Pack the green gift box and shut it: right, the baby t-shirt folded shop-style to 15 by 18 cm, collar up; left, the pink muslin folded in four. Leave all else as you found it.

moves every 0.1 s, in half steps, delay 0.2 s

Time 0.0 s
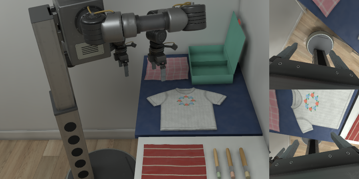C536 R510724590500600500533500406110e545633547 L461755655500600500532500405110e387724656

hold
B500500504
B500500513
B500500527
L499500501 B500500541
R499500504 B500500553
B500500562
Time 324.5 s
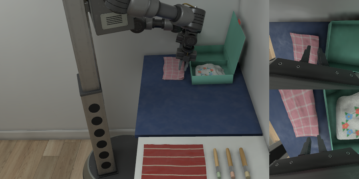C536 R546760654480597509597521491026e553658599 L552762706482598511593521469025e485700700

R477474437500500494500 L481496482494536497500
R475474430500500494504 L478498479494536497503
R472476424500500494500 L477498478493538499500
R471478423501500496500e516488427 L477498478493538499500
R469480422500500494500e513486430 L477498478494536497500
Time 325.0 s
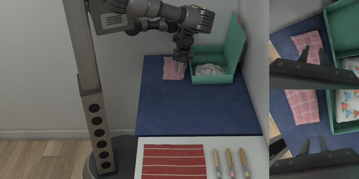C536 R541753639485599509598516491030e560654582 L547761702488599511578516439033e478704699

R471480423500500494504e509488435 L478500477494536497504
R472482427500500494500 L481502477494536497500
R477484431500500494500 L485502475493536499500
R478486436500498494500 L486504474493538499500
R480486440 L485510472494538497504
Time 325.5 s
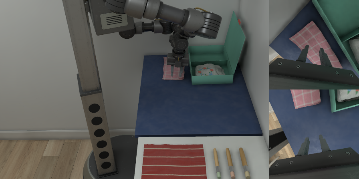C536 R534747619491599510599510491034e563651564 L542761696493599509554511416037e470706696

R481488444500500497500 L485514472494536497500
R483488445501500496503 L486516474496536499500
R483488445501500496500 L488516475496536499500
R484488447498500496504e496490458 L491518478494536497503
R484490447498500496500e494490459 L492520482493534499500
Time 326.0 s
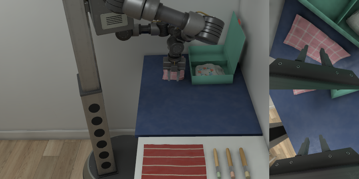C536 R528744603495599510599506492035e562650547 L538764688498600505520506402041e464707692

R486490448e491492454 L495522487493530499500
R486492448500500497500e488494448 L497522492496524499500
R487492449501500496500 L497522494499518499500
R487494455501500496500 L497522497499512499500
R489496462500500497503 L499522499497510500500
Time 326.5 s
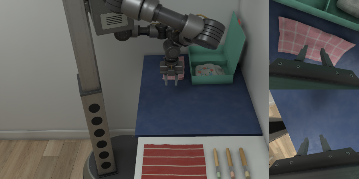C536 R525741591498599510600503492038e560648538 L537769685500600501497501400044e463708692

R494496475500500497500 L500518500497508500500
R497498486 L501510501
R498500493
hold
hold
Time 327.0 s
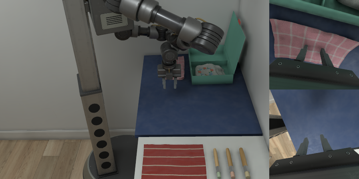C536 R523741584501599511600500492041e556648528 L537774685500600500490500400044e463708694

hold
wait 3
L500502500
L499504499500502500500
L500506500500504500500
L500506500500506500500
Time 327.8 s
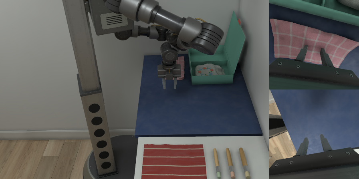C536 R523741583500599510600500492041e556648528 L537774685500600500491500400044e463708695

L499506501
L499506501
L500506500
L500506500
L500508500
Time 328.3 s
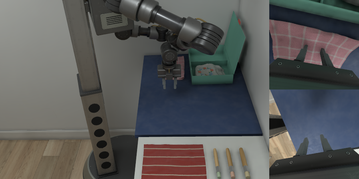C536 R523741583500599510600500492041e556648528 L537775685500600500488500401044e464707696

hold
L499506501500500500494
hold
hold
hold
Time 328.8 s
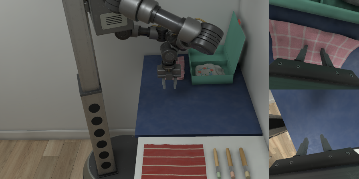C536 R523741583501599511600500492041e556648528 L537775685500600500488500401044e464707696

L499506501500500500497
hold
L499506501500500500495
hold
L499506501500500500496
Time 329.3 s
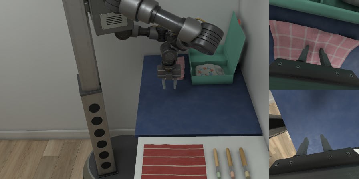C536 R523741583501599511600500492041e556648528 L537775685500600500487500401031e464707696

hold
L497506500501500501495
hold
L499506501500500500497
hold
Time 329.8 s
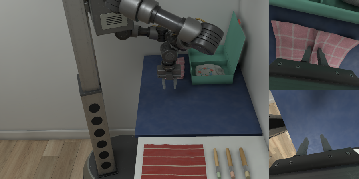C536 R523741583501599511600500492041e556648528 L537775685500600500487500401022e464707696

L499506501500500500495
hold
L499506501501500501495
hold
L499506501500500500497
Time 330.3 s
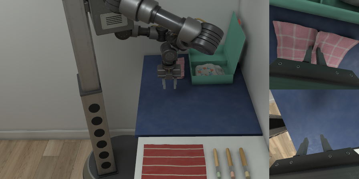C536 R523741583501599511600500492041e556648528 L537775685501600500487500401012e464707696

hold
L497506503500500500495
L497506503500500500495
hold
L499508501
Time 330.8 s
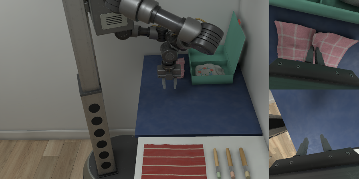C536 R523741583501599511600500492041e556648528 L537775685501600500487500401008e464707696

hold
L499506501
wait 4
Le513496515
Le522494523
Le526492527
Le526492527
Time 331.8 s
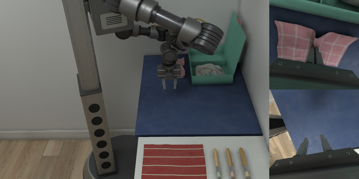C536 R523741583501599511600500492041e556648528 L537775685501600500487501401003e466707698

Le529488533
Le532486536
L500506500e534484540
Le535482541
Le535480544
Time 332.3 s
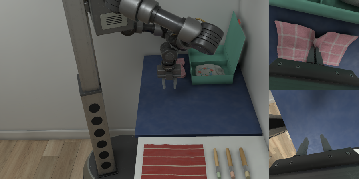C536 R523741583501599511600500492041e556648528 L537775685501600501487501401003e473704706

Le537478546
Le538474547
Le538472544
Le538470541
Le538470538
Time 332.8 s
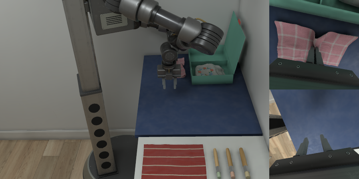C536 R523740583501599511600500492041e556648528 L537775685501600501487501401003e480700714

Le539466537
L500506503e541464536
L499506499
L497502497499500501500
hold
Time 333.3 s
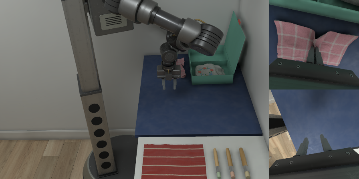C536 R522741583501599511600500492041e556648528 L536775683500600500487500401003e487695721

L499502499499500501500
R503500508 L497502500
hold
hold
Le494506497
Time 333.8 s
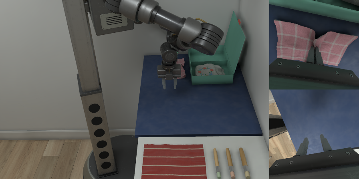C536 R523741583501599511600500492041e556648528 L536775683500600500487500401003e487695720

Le478518482
Le464528466
Le458530457
L499502499e458530455
Le458528455
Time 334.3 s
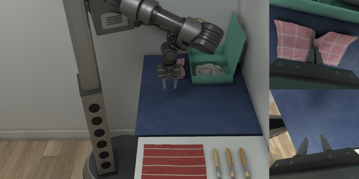C536 R523741584500599510600500492041e556648528 L536775684500600499487499401003e484698717

Le458524455
Le459520456
Le461518460
L497502500e462516464
Le471512475
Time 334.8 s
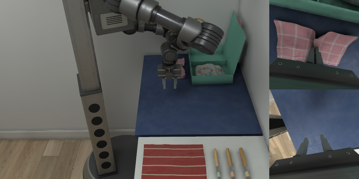C536 R523741584500599510600500492041e556648528 L536775683500600499487499401003e474704705

hold
hold
hold
hold
hold
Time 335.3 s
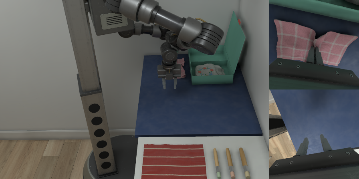C536 R523741584500599510600500492041e556648528 L536775683500600500487500401003e468706700

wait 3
L500498503
L500494503501500499500
L501486501500498497500
L500478500498498496500
L499474499498500496500
L499474499501500496500
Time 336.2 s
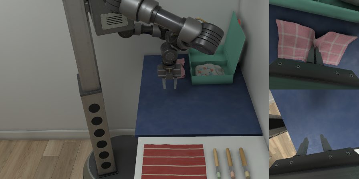C536 R523741584500599510600500492041e556648528 L536774684501600500487500401003e468707699

L500474500501498496500
L500478500500498497500
L500482500500500497500
L501488501
L500494500
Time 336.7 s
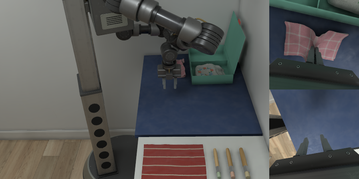C536 R523741584500599510600500492041e556648528 L536767683505600500489500401003e464708693

hold
hold
hold
Le490502499
hold
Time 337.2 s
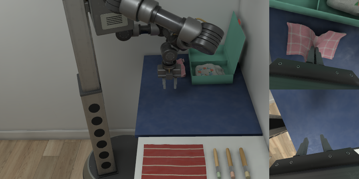C536 R523741584500599510600500492041e556648528 L536766683505600500488500401003e464708692

Le479504496
hold
Le477502498
hold
hold
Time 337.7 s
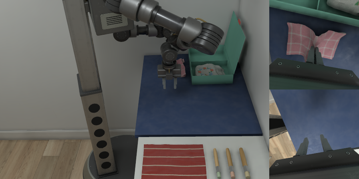C536 R523741584500599510600500492041e556648528 L536766683505600500488500401003e461708691

L501496499500498497500
L501492499
L500488500498498496500
L500484500500498494500
L499480499500498494500
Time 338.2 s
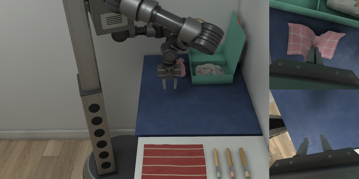C536 R523741584500599510600500492041e556648528 L536765683506600500489500401003e459708691

L500480500500498494500
L500480500498498493500e480502492
L501480501498496493500
L500478500500494494500
L501478499500494494500
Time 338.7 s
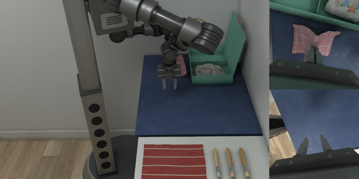C536 R523741584500599510600500492041e556648528 L536760683512599499492500400003e454709689

L500480500498494496500
L501480501498494496500
L501478501498494496500
L500480500498492496500
L500478500497490494500
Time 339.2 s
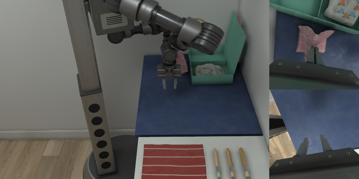C536 R523741584500599510600500492041e556648528 L537755683516599499497499400003e453709687

L500478500497488494500
L503478500497486497500
L503478500497484497500
L503478503497480497500
L501480501496480496500
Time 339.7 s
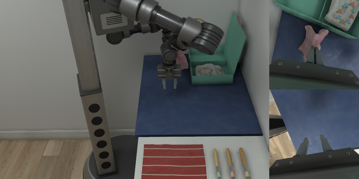C536 R523741584500599510600500492041e556648528 L537749683520598498507497400003e451709685

L501482501494480497500
L501486501494478497500
L503486503496476499500
L503488503496476499500
L503488503493476499500
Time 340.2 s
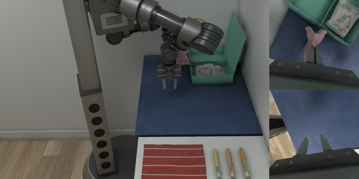C536 R523741584500599510600500492041e556648528 L538744684523597498527492404003e451709684

L502490504493474499500
L502490504493472499500
L503490506493472499500
L504490504493470499500
L504492504493470499500
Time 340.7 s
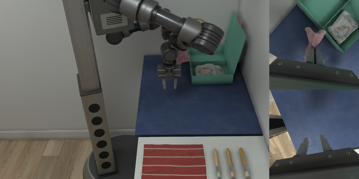C536 R523741584500599510600500492041e556648528 L538741685524597498549486414003e451709684

L504492507493472499500
L504492507493472499500
L503492506493472499500
L503492506493472499500
L503492506491474497500
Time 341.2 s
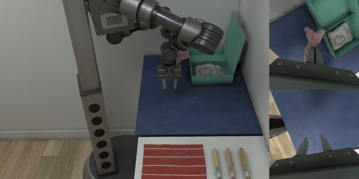C536 R523741584500599510600500492041e556648528 L539739686526597498567481429003e451709685

L506494505491474497500
L506494505491474497500
L504494507493474499500
L504494507493474499500
L504494507491474497500
